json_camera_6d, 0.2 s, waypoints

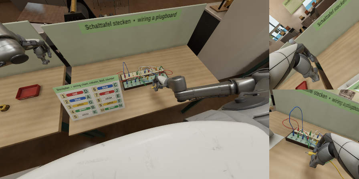R 148 -17 769, -28 53 80, -18 -85 50, 0, tips 18 39 122, 19 62 123, 7 48 68, -11 46 60. L -479 -170 565, -5 52 85, 19 84 -50, 12, tips 16 -30 122, 18 -71 124, 7 -47 80, -11 -43 71. Base. Head -17 59. Camera 1609, 0 -51 -86
{"right": {"position": [0.148, -0.017, 0.769], "rotation": [-0.943, 0.009, -0.333, -0.183, -0.849, 0.495], "gripper": 0.000, "thumb": [0.018, 0.039, 0.122], "index": [0.019, 0.062, 0.123], "middle": [0.007, 0.048, 0.068], "ring": [-0.011, 0.046, 0.060]}, "left": {"position": [-0.479, -0.170, 0.565], "rotation": [0.980, -0.141, 0.142, 0.194, 0.841, -0.505], "gripper": 0.012, "thumb": [0.016, -0.030, 0.122], "index": [0.018, -0.071, 0.124], "middle": [0.007, -0.047, 0.080], "ring": [-0.011, -0.043, 0.071]}, "base": [0.000, 0.000, 0.000], "head": [-0.289, 1.030]}

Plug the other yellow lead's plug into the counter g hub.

{"right": {"position": [0.151, -0.065, 0.753], "rotation": [-0.969, 0.195, -0.149, -0.244, -0.832, 0.499], "gripper": 0.000, "thumb": [0.019, 0.052, 0.118], "index": [0.021, 0.049, 0.117], "middle": [0.007, 0.048, 0.068], "ring": [-0.011, 0.045, 0.061]}, "left": {"position": [-0.479, -0.170, 0.564], "rotation": [0.981, -0.134, 0.140, 0.187, 0.844, -0.502], "gripper": 0.012, "thumb": [0.016, -0.030, 0.122], "index": [0.017, -0.071, 0.124], "middle": [0.007, -0.047, 0.080], "ring": [-0.011, -0.044, 0.071]}, "base": [-0.001, 0.000, 0.000], "head": [-0.287, 1.030]}
